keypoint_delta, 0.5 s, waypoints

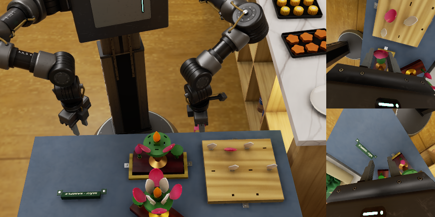R -312 1118 823, 1 100 0, 49 -1 87, 38. L 121 1185 880, 11 99 6, 3 6 -100, 37. Base. Camera 1382, -1 78 63, 100 2 0

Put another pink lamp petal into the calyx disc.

R501499500 L387478494540494535478499503 B501500500
